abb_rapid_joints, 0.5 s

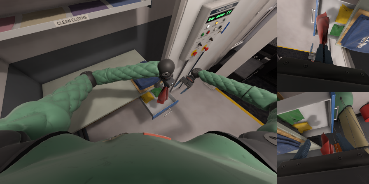R joints 40 61 -66 91 112 -78 -107, 620 -392 914, -37 60 -71, -85 -53 0, 80. L joints 56 14 -77 121 51 -95 38, 521 -202 1127, 16 -26 -95, 85 53 0, 3. Torso joints 921. Base. Head 0 58. Camera 133 -7 1664, 52 0 -85, 0 -100 0
T_ROB_R: MoveAbsJ [39.7,61.5,-65.8,90.6,112.3,-77.7,-107.2], vmax, fine, tool0;
T_ROB_R: g_MoveTo 79.9;
T_ROB_L: MoveAbsJ [56.4,13.6,-77.1,121.1,50.9,-95.0,38.2], vmax, fine, tool0;
T_ROB_L: g_MoveTo 2.9;
Set_torso [920.5];
Set_base [0.0,0.0,0.0];
Set_head [-0.1,58.0];

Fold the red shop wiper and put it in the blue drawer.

T_ROB_L: g_MoveTo 3.5;
Set_head [-0.2,57.9];
